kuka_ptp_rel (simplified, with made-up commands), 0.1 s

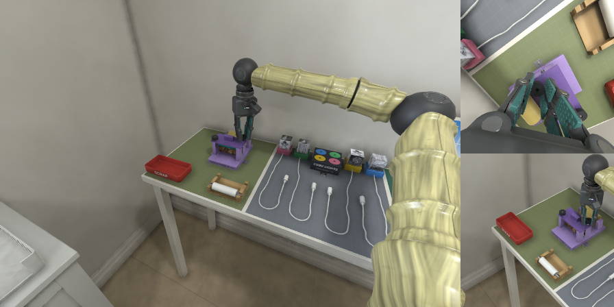R joints 116 59 74 98 104 95 -132, 741 -381 119, 0 0 -100, 17 98 0, 23. Torso joints 450. Base. Head -25 34. Camera 130 -39 497, 75 -35 -56, -42 -91 0

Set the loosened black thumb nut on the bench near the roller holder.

GRIP(0.2)
